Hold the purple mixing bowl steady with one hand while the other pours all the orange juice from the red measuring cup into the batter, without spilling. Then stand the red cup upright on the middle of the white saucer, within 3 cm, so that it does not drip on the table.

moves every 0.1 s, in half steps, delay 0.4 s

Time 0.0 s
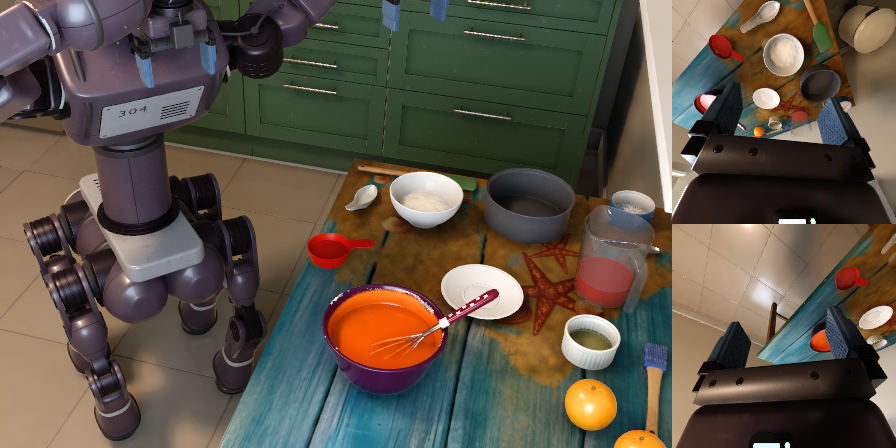C536 R439641546500600500587499549094e378613486 L539638596499600500587501549094e524615678

hold
R506504492 L501504496500498500500
R512508482501500498495 L500510490500494500497
R530518460503498495500 L500522478502488501500
R544528438506496492490 L499534466503480502493
R560540418507496490500e493552474 L498548450503474502500
R569548404508494488495e493558474 L494562441503466502495
R574552398508494488500e497560476 L489572434502462504500
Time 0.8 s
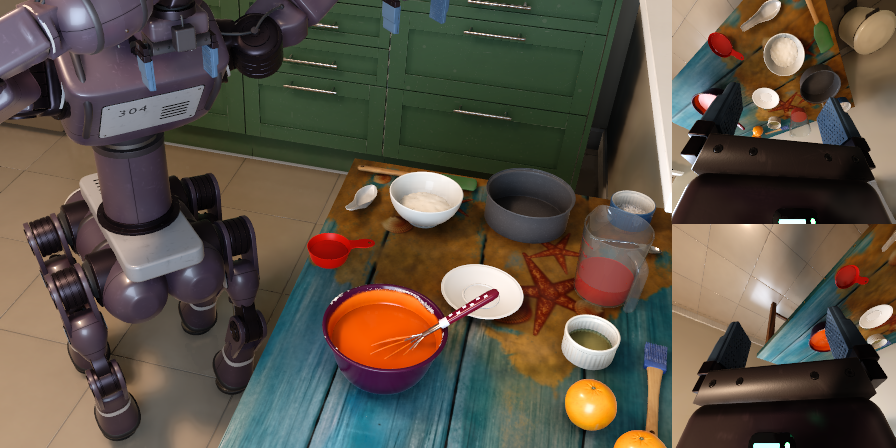C536 R440642544501600501587499549094e378614485 L539640595499600500586501551091e524615678

R572554397509494487495e500562478 L484578434502458504496
R572556397509494487500e505560482 L482580434502458504500
R572558397507494486495e510558485 L478582437502458504496
R569558402506496487500e515554488 L476580443501460506500
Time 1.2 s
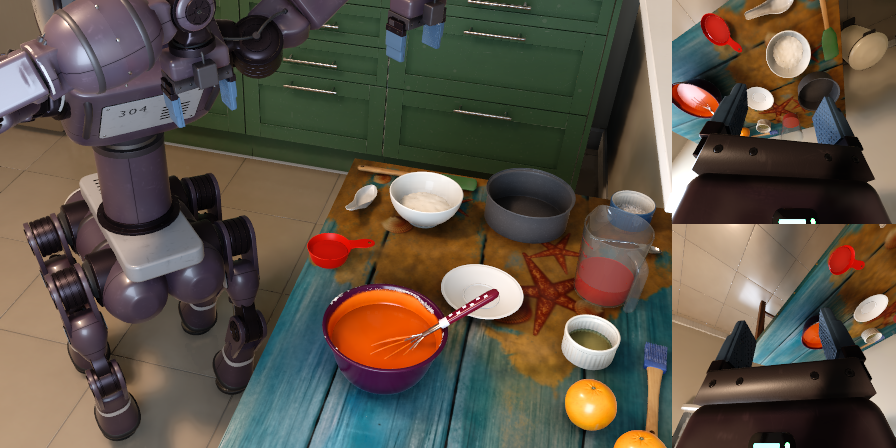C536 R453650527508599506585490552079e377624480 L538650585497600503574500568082e530615670

R563556410506496487500e517550492 L476576450501460506500
R559556412508496488495e522548496 L475574454501462506496e564632437
R563560410508494488500e528548497 L470580451501460506500e547618438
R565566407508494488495e538552501 L466584450501460506495
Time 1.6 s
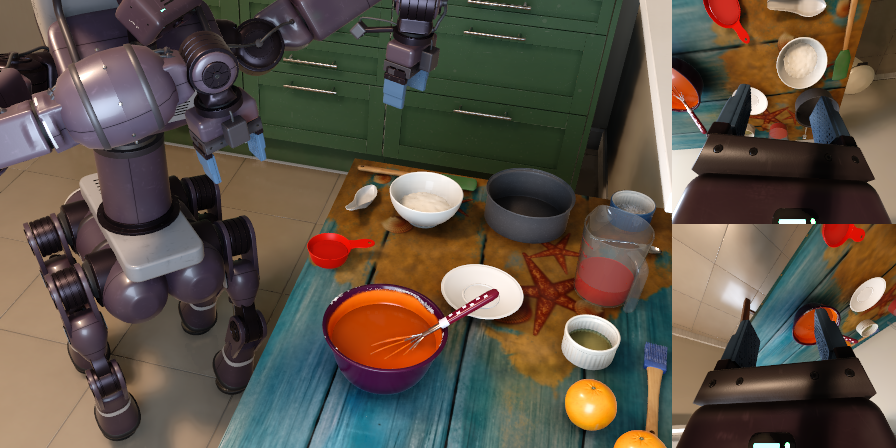C536 R467661506516598513581479555069e378636477 L534666572494600504552500586074e542623658

R567572405507494486500e543554505 L465590452501458506500
R568576406507496486494 L467590456501458506496
R565580411507494486500 L467588463500458507500
R564584420509494487497 L471586468498462506500
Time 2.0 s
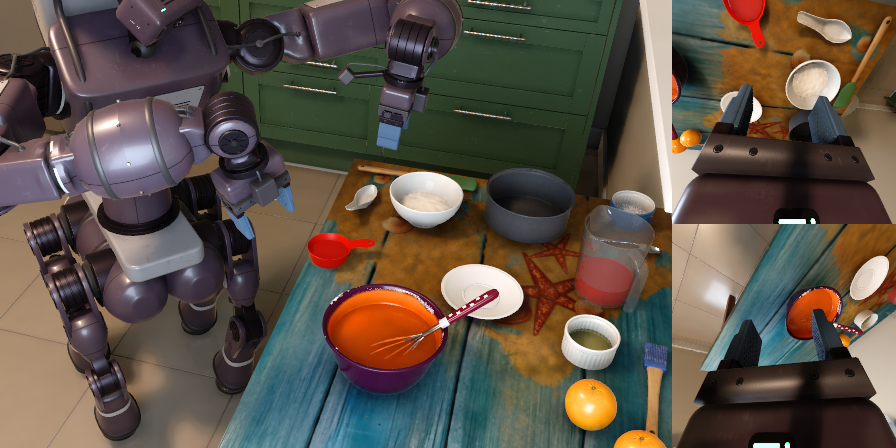C536 R479673488523596519577471556059e382646475 L528682563489599503527500596065e554647646

R558586435508496488500 L480578477499468504500
R551578457505496489500 L486562485498476503497
R536558479 L493540493499486502500
R523538494 L497524498
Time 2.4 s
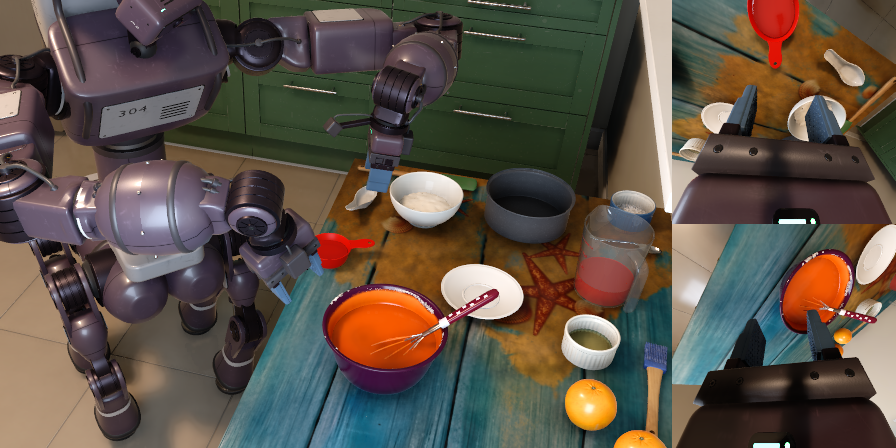C536 R492688469530592525572461557050e392657477 L521700554484599500498500600061e557663636

R512518501 L498512499
R505506503500502500497
R502500501500500500497
R500498500500500500500 L500500500
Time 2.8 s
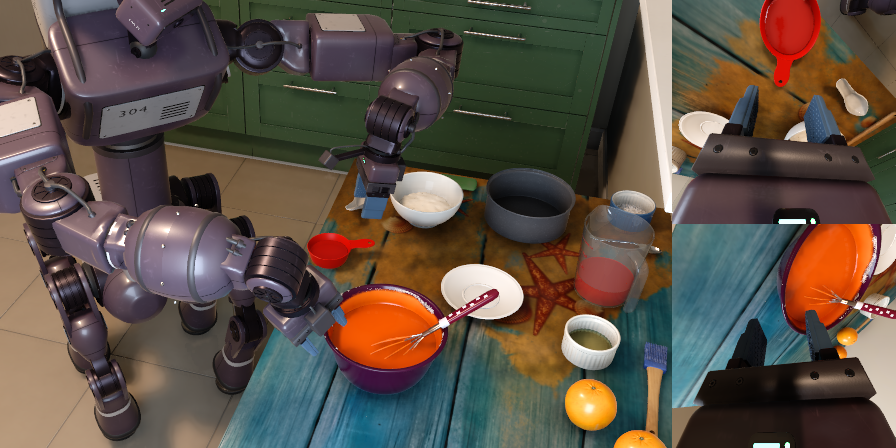C536 R501703461535589529568455557050e404666482 L519711552483598497484500599058e557671634

R500500500
hold
hold
R504506501 L500508500
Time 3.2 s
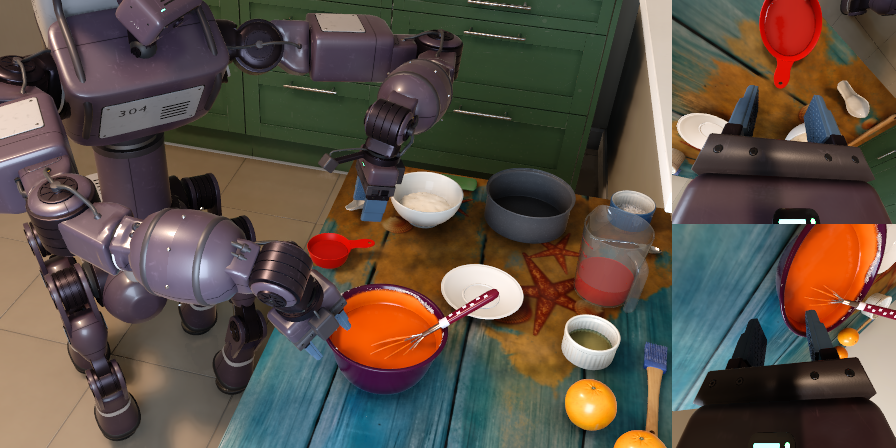C536 R502704461535589529569455557047e406667483 L519712552483599497484500599058e557671633

R509514501500500500494 L498522499500502500493
R515528503 L498544499
R519538503500500500495 L498558496500502500488
R520546509 L497568498
R521544512500500500497 L497568498500500500485
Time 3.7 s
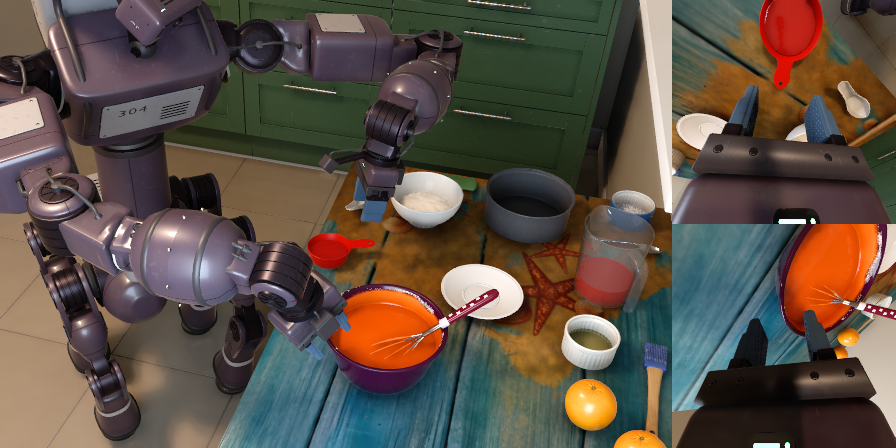C536 R502705461535589529569455557041e406667483 L519713552483599497484500599058e557672633

R517538511 L498560499
R513530509 L501546498
R507522507 L500532500
R505514503 L500520500
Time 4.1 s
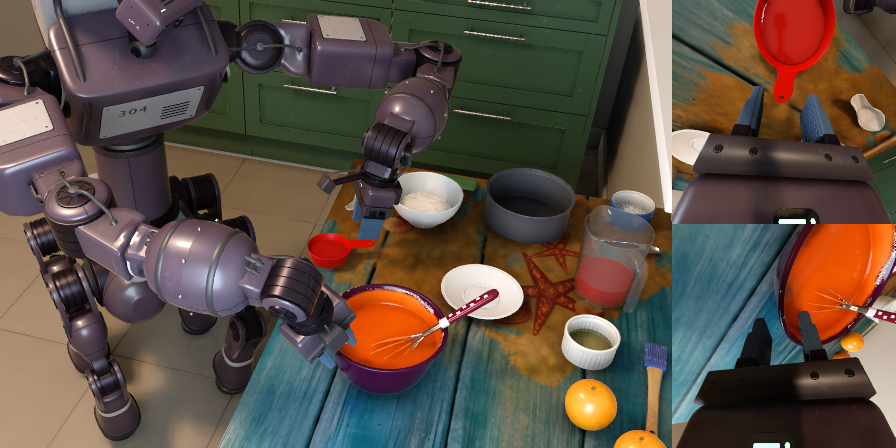C536 R506713463535589529569455557033e410671486 L518725551483598498485500599043e557677633

R503506502 L500510500
hold
hold
R500500500500500500475 L500500500500500500460
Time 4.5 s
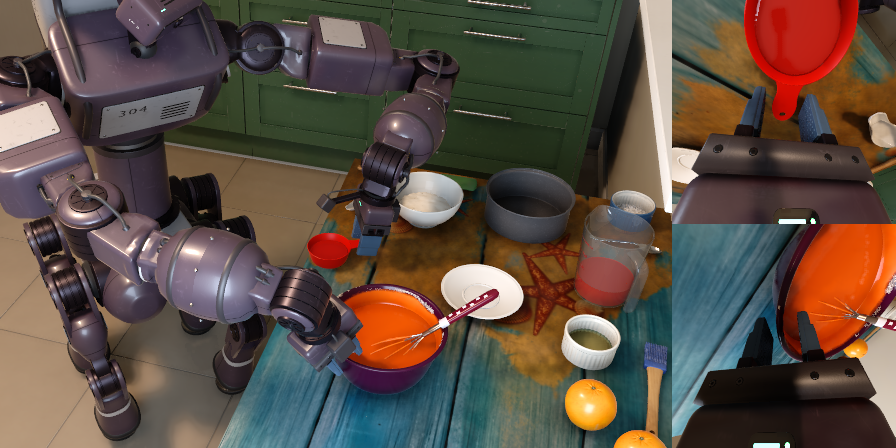C536 R508718464535589529569455557033e414674489 L518733551483598498485500599043e556683633

L500500500500500500460
L500500500500500500460
hold
L500500500500500500470
hold
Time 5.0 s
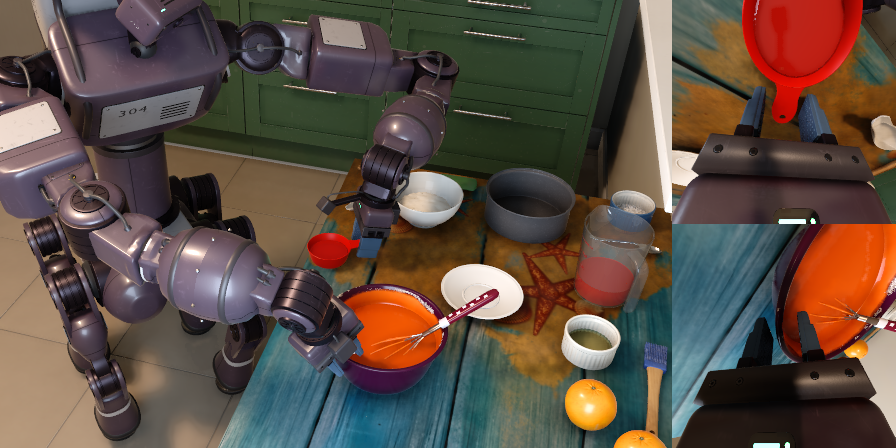C536 R508719464535589529569455557033e414674489 L518734551483598498485500599043e556683633

hold
R500498500500500500497
L500498500
L500492500
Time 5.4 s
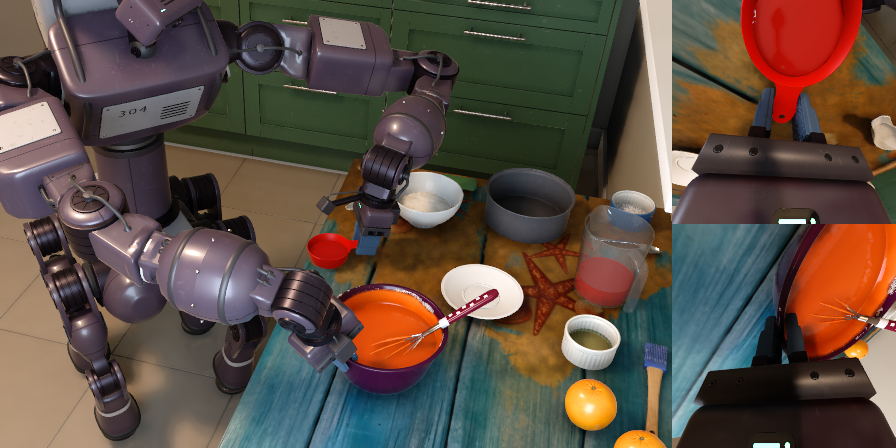C536 R508719464535589529569455557010e414674489 L518734551483598498485500599025e556683633

L500484500
L500470500
L499456502
L499442502
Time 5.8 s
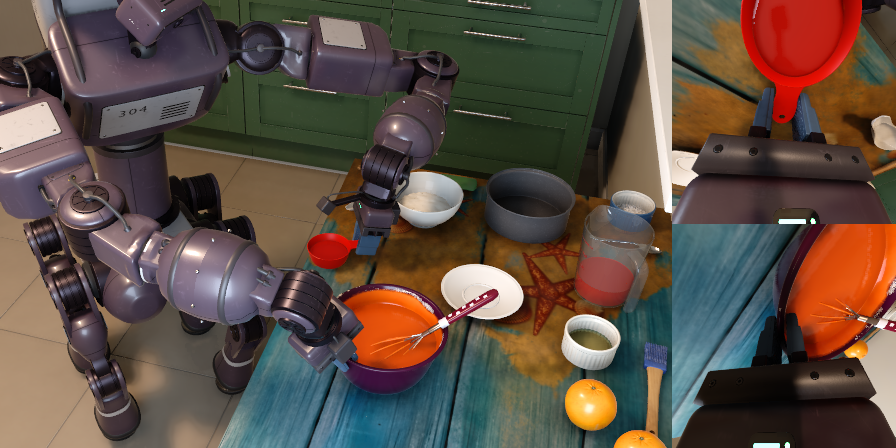C536 R508719464535589529568455557010e414674489 L518734551483598498485500599025e556683633

L499440502
L500450500
L500464500
L500482500
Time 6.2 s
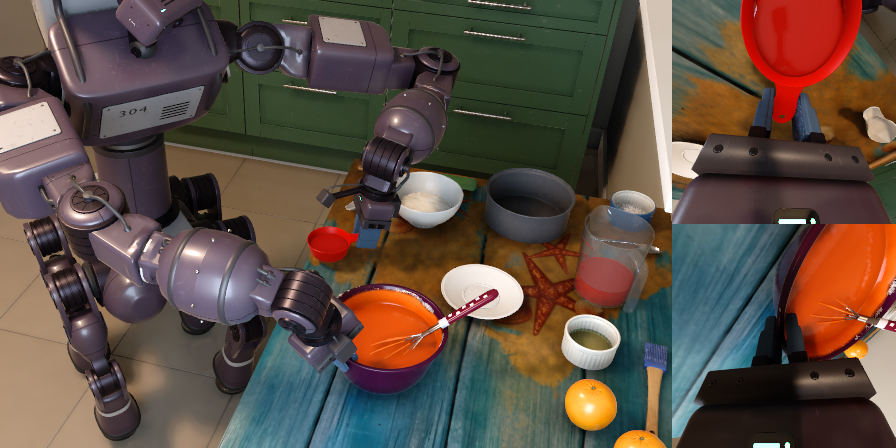C536 R508719464535589529568455557010e414674489 L518729551483599498485500599025e556681633

hold
hold
hold
hold
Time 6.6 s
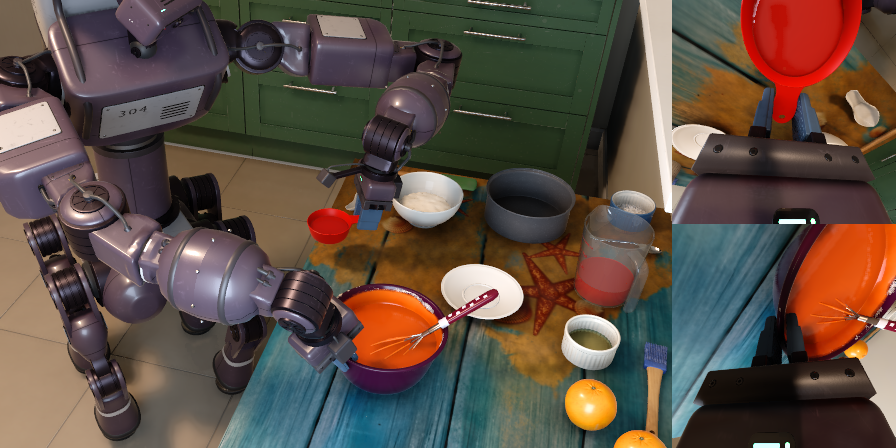C536 R508719464535589529568455557010e414674489 L518719551483599498485500599025e557676633

hold
hold
hold
L499492502
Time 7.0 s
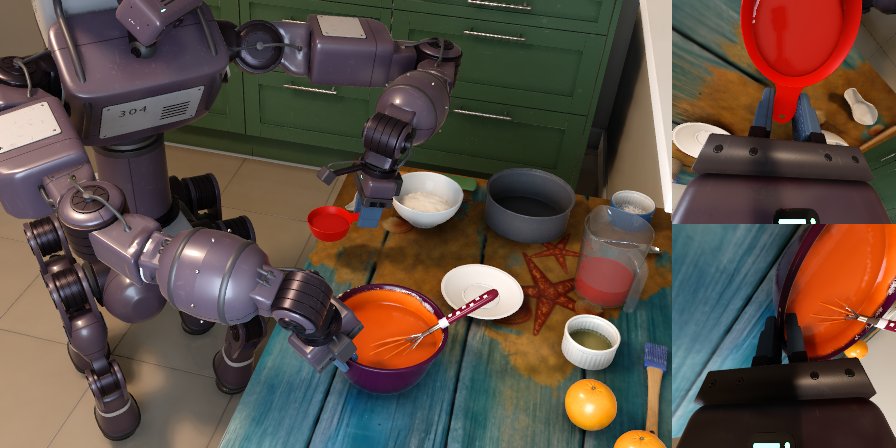C536 R508719464535589529568455557010e414674489 L518718551483599498485500599025e557676633

L499482502499498502500
L502464501499494502500
L504452498500490500500
L509438487500488500500
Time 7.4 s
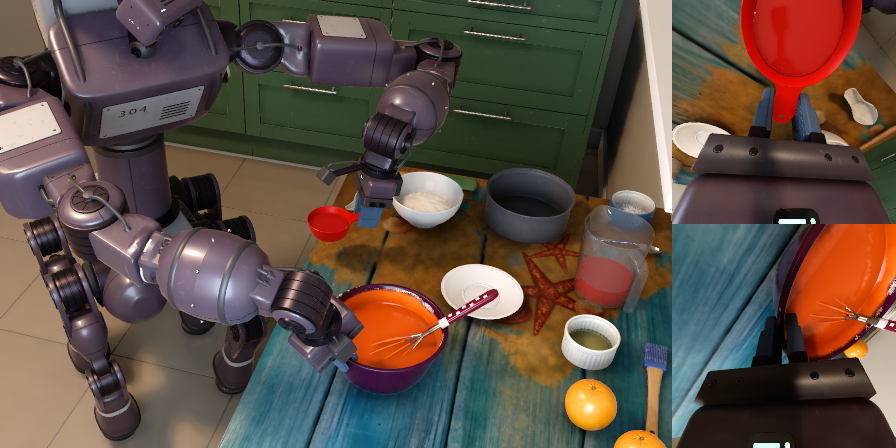C536 R508719464535589529568455557010e414674489 L518718551483599498485500599025e557676633

L515434471500488500500
L524442454500488500500
L531460439500488500500
L535474430499486502500
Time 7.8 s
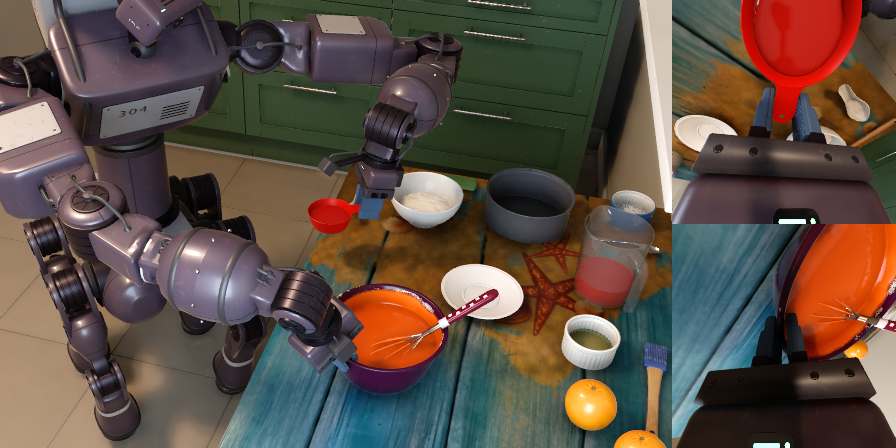C536 R508719464535589529568455557010e414674489 L518712551483598497481500598025e557673633

L536484428499486502500
L538490426500486500500
L537494424500486500500
L537496424500486500500
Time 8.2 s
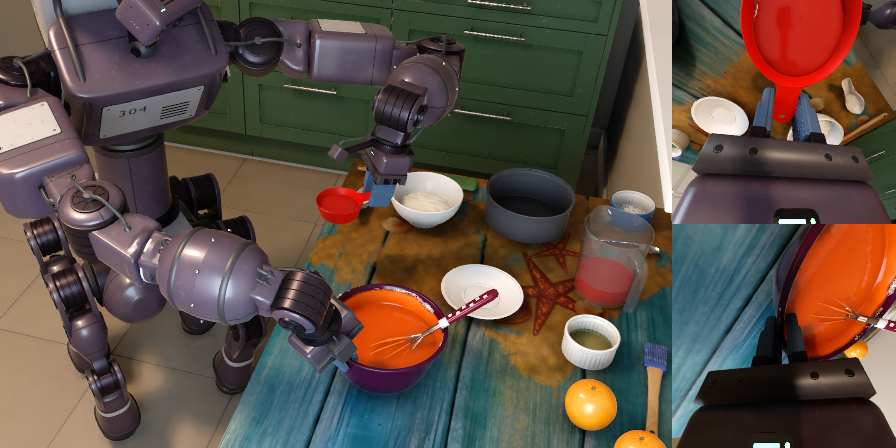C536 R508719464535589529568455557010e414674489 L523701543483599496473500596025e557672625

L536500425500488500500
L536500425498488499500
L537502424498486499500
L537502424498486499500
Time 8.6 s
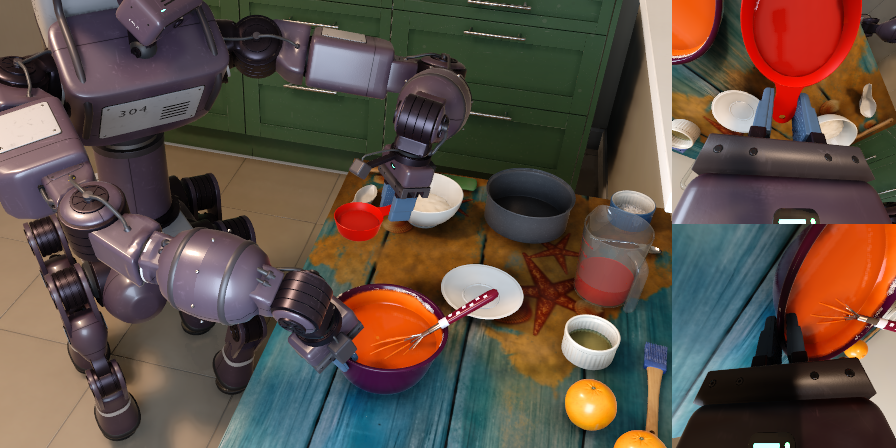C536 R508719464535589529568455557010e414674489 L530699528483598494464499593025e556676611

L536504425500488500500
L533504430500488500500e478490439
L529506435498488499500
L527504446496488495500
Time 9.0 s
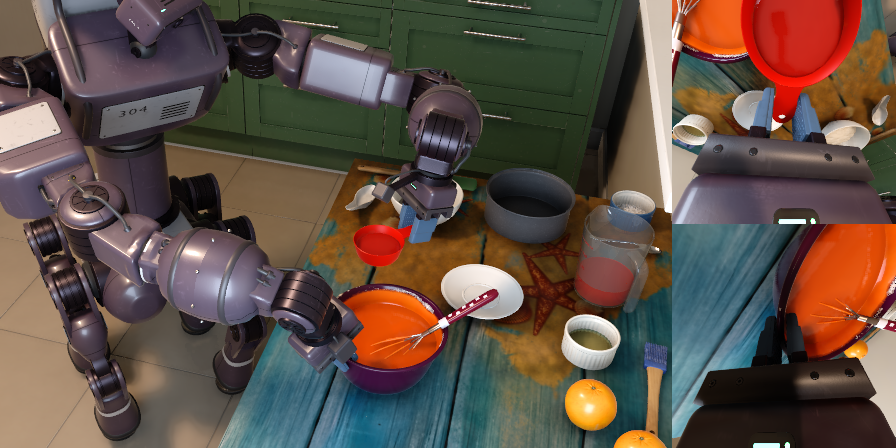C536 R508719464535589529568455557010e414674489 L538698512484598493455499589025e553678598

L522502457497490491500
L516498472495494482500
L507496483493496474500
L504494493492498468500
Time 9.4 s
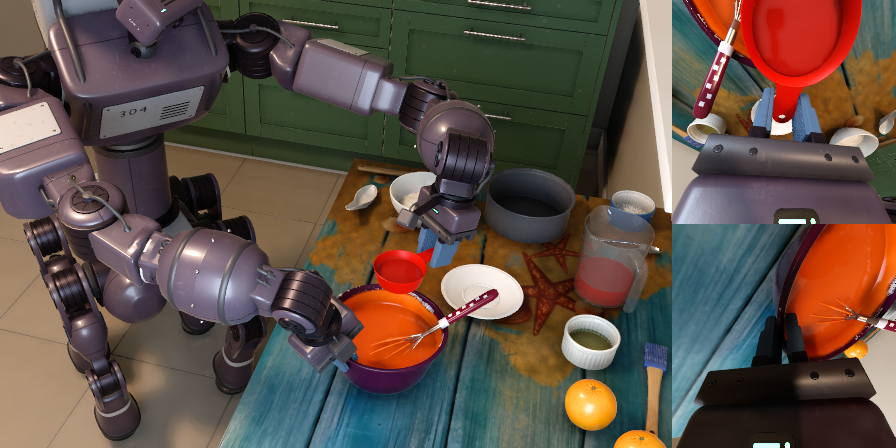C536 R508719464535589529568455557010e414674489 L544699498485598492448499585025e548676585

L501492498494500467500
L498492499494500469500
L496494499495500475500
L496496502496500478500
